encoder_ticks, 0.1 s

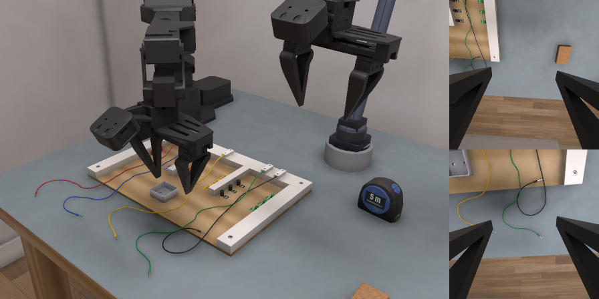R joints 45 41 48 0 93 46, 439 -92 119, -2 -2 -100, 2 100 -2, 66. L joints 54 21 54 0 101 53, 335 96 259, 4 -4 -100, 2 100 -4, 66. Camera 838 349 478, -68 -57 -46, -64 77 1
2559,2511,2596,2050,3102,2571,66,2660,2286,2668,2045,3201,2646,66

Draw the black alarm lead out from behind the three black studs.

2557,2505,2597,2050,3108,2570,66,2660,2286,2668,2045,3201,2646,66
